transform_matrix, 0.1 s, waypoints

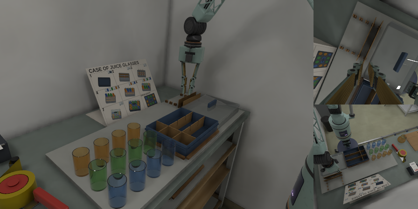R 744 -179 982, -1 1 -100, -96 -29 0, 20. Camera 202 780 1363, 57 -72 -40, -77 -64 5
matrix: 0.290 -0.957 -0.006 0.744 -0.957 -0.290 0.014 -0.179 -0.015 0.002 -1.000 0.982; gripper: 0.020

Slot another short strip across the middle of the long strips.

matrix: 0.030 -1.000 0.005 0.780 -1.000 -0.030 -0.003 -0.253 0.003 -0.005 -1.000 0.972
